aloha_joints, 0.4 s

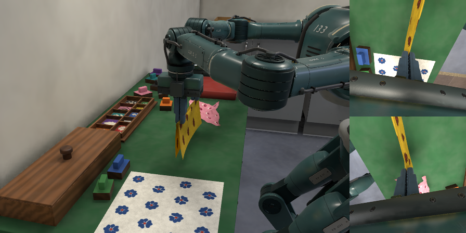R joints 88 4 -81 80 -94 98 -13, 455 52 136, 0 1 -100, 100 -2 0, 2. L joints 92 51 -87 102 93 -94 -40, 461 233 135, 0 -1 -100, -100 3 0, 2. Torso joints 315. Base. Camera 279 1020 490, 22 -89 -40, -97 -24 0
[1.614, 0.887, -1.522, 1.788, 1.623, -1.644, -0.698, 0.02, 1.530, 0.073, -1.408, 1.397, -1.639, 1.713, -0.234, 0.02, 0.315, 0.000, 0.000, 0.000]

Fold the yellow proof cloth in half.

[1.621, 0.885, -1.516, 1.784, 1.629, -1.655, -0.699, 0.00, 1.538, 0.071, -1.404, 1.392, -1.633, 1.719, -0.235, 0.00, 0.315, 0.000, 0.000, 0.000]
